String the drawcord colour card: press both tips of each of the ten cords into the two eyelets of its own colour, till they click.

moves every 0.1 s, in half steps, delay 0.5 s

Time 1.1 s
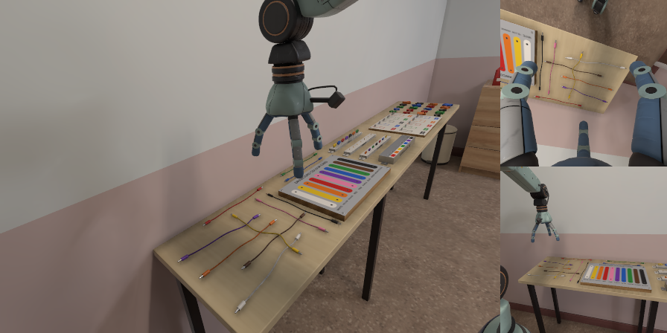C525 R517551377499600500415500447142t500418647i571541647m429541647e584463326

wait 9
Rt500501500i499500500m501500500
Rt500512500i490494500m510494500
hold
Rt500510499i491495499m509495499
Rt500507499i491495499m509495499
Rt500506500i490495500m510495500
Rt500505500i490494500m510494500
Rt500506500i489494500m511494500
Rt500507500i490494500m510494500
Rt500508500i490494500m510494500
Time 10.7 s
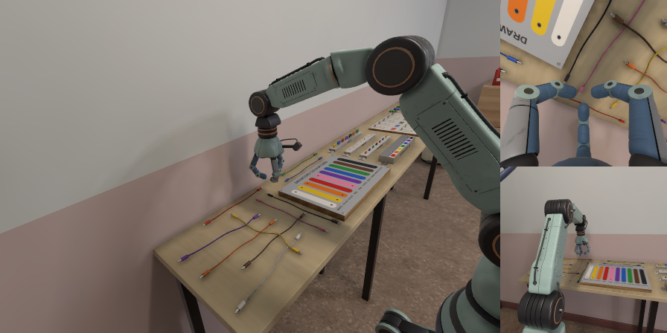C525 R508600442500600499430500428025t500480632i518510632m482510632e569517386

hold
hold
R498500499
hold
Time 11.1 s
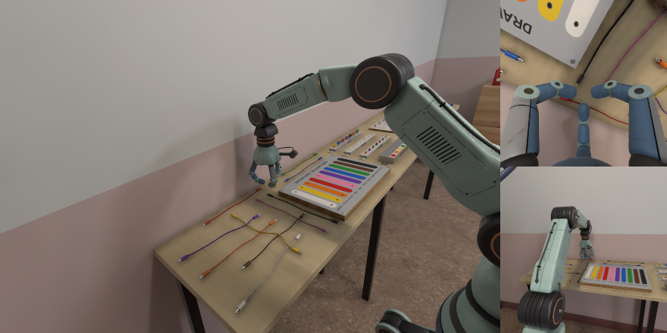C525 R507609447500600500430500428025t500480632i518510632m482510632e567521389

hold
R501516503t500502499i498499499m502499499
R501532503498500499500t500505498i495497497m505497497
R501544503t500502500i498499499m502499499
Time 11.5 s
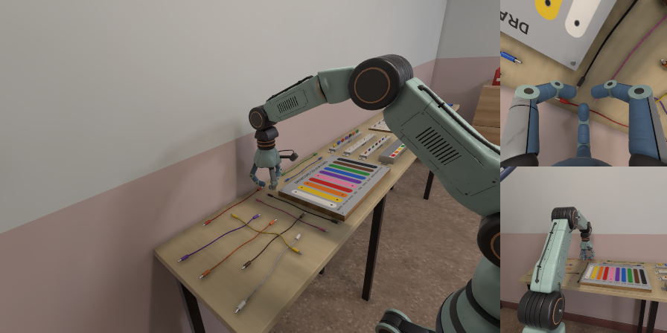C525 R507611448500600500430500428025t500480632i518510632m482510632e567521389

R500546500t500499501i500500501m500500501
R500536500
R500524500
R502512501
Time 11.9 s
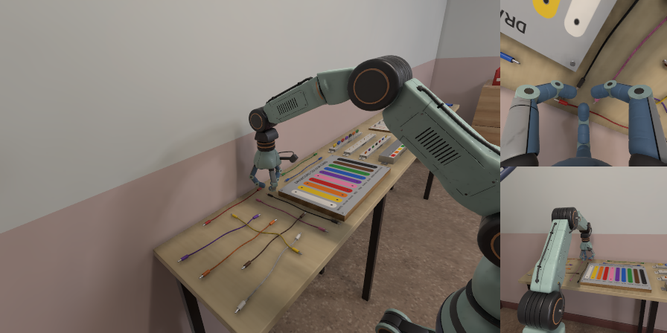C525 R507613448500600500430500428023t500481632i517510632m483510632e566522390

hold
hold
hold
R498502499t500505500i496498500m504498500
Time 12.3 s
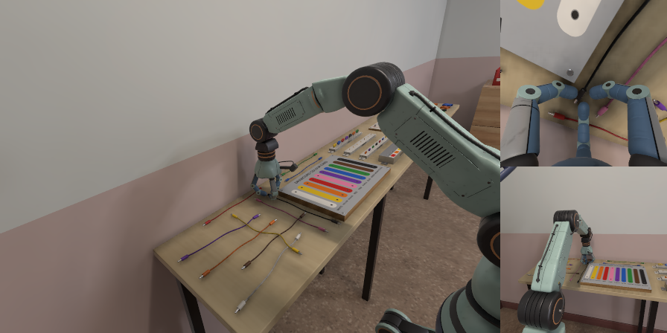C525 R507622448500600500430500428021t500481632i516509632m484509632e564525392

R498504499
Ri496498500
Rt500504501i496498501m504498501
Rt500499501i496498501m501499501
Rt500500499i499499499m501499499
Rt500502497i497498496m503498496
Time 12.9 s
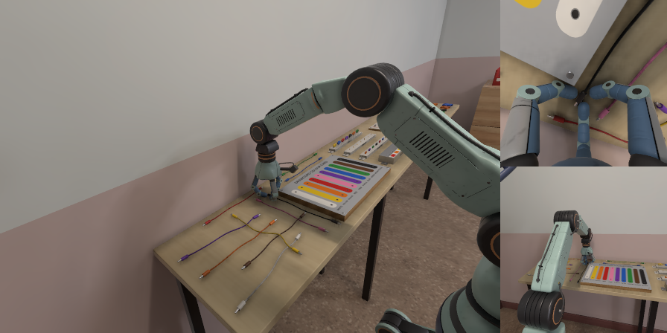C525 R507622448500600500430500428019t500482632i515509632m485509632e564525392

Rt500504497i497498496m504497496
Rm503498498
Rt500503499i497497498m503498499
R500500500i497498499m502498500
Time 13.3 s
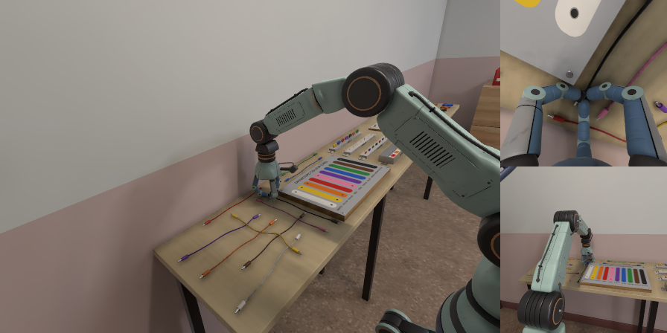C525 R507622448500600500430500428011t500486633i511507633m488507633e564525392

R500490500t500503499i496497498m503498499
R503478502
R514466507500490500500t500504499
R522466510500476500500m502497498
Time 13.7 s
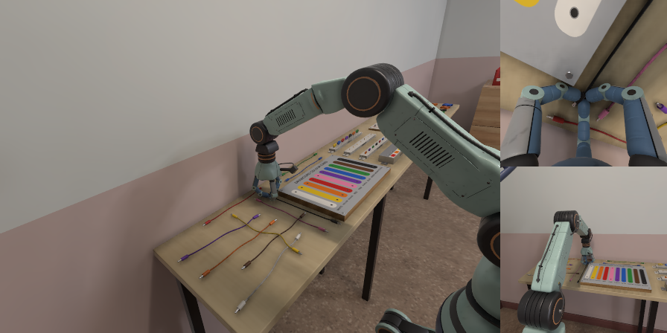C525 R507622448500600500430500428008t500486631i510507631m490506630e564525392

R512488515500452500500
R495516518500436500500
R479528517500448500500t500504498i496496497m503497498
R472526513500470500500t500505497i495495496m504496497
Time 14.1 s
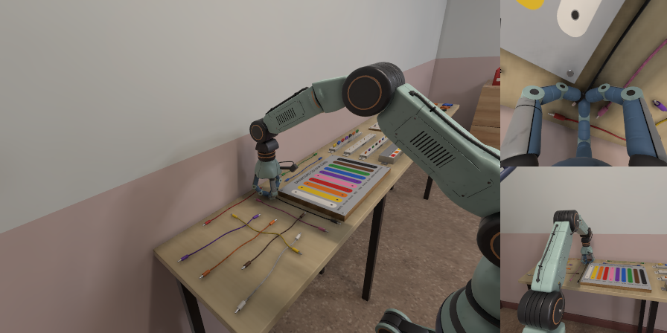C525 R508619448500600500431500428007t500487631i509507631m492506631e566524391

R476520508t500504498i496496497m503497498
R482514505500496500500
hold
hold
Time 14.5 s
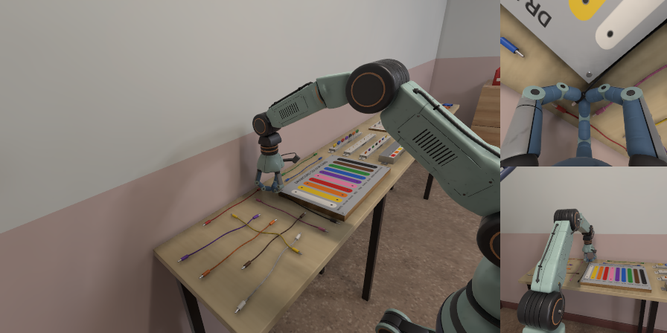C525 R509618451500600500457500410007t500487632i509507631m492506631e566524393

hold
hold
hold
hold
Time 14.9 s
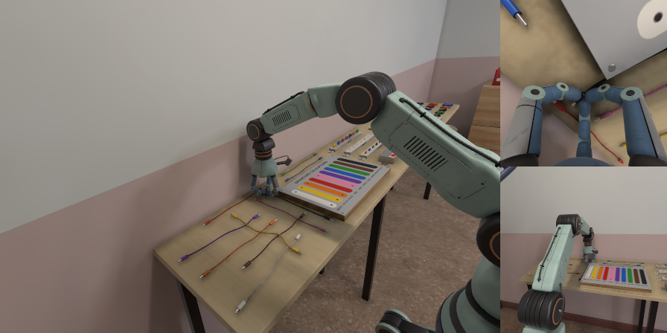C525 R504622453500600500470500405006t500487632i509507631m492506631e562530395

hold
hold
hold
hold
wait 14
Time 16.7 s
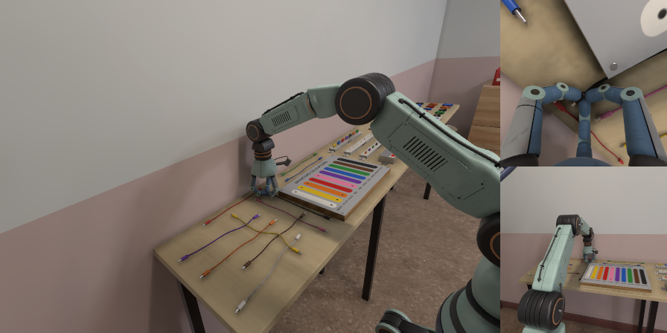C525 R504622453500600500470500405006t500487632i509507631m493506631e562530395

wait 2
Rm501497498
Rt500499499i501499499m497500499
Rt500494500i507502500m492503501
Rt500493501i509503501m490504502
Rt500494501i509504502
Rt500496501i504502501
Rt500497501m497501501
hold
R500494500m498501501
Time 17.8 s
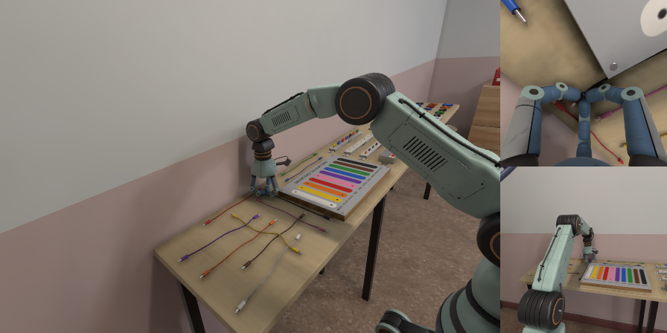C525 R504622453500600500470500405010t500485631i510507631m490507631e562530395

R500480500
R502470501501514503500
R504470501502542508500t500501500m501500500
R506476499503566514500
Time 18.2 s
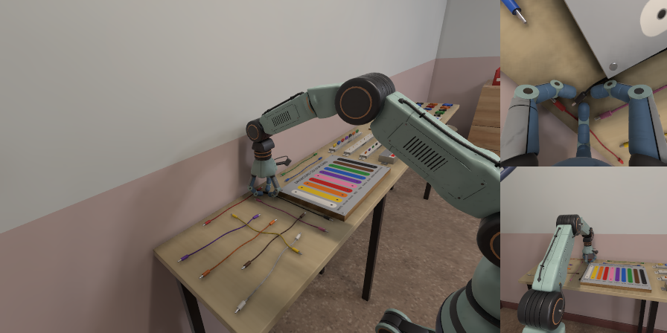C525 R504622453500600500470500405025t500479632i518510632m483510632e562530395

R506484499501580517500
R506488499497588519500
R506490499494590520500
R506492499493588522500
